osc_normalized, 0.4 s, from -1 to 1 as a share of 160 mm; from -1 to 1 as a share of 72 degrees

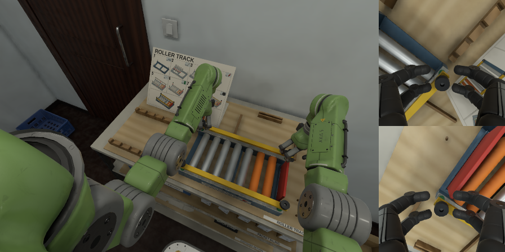R 594 -198 992, -7 -4 -100, -58 81 1, 37, tips 19 -27 131, 18 26 131, -18 27 131, -18 -26 130. L 598 205 988, -5 7 -100, 78 63 0, 37, tips 19 27 130, 18 -26 130, -18 -26 130, -18 26 131. Base. Head 24 52. Camera 104 31 1640, 56 25 -79, 41 -91 0

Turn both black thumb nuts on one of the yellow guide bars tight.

[0.094, -0.042, 0.001, -0.003, -0.001, 0.709, 0.42, 0.000, 0.000, 0.000, 0.000, 0.000, 0.000, 0.000, 0.000, 0.000, 0.000, 0.000, 0.000, -0.040, -0.096, 0.000, -0.005, -0.004, 0.703, 0.42, 0.000, 0.000, 0.000, 0.000, 0.000, 0.000, 0.000, 0.000, 0.000, 0.000, 0.000, 0.000, 0.000, 0.000, 0.000, 0.000, 0.000]
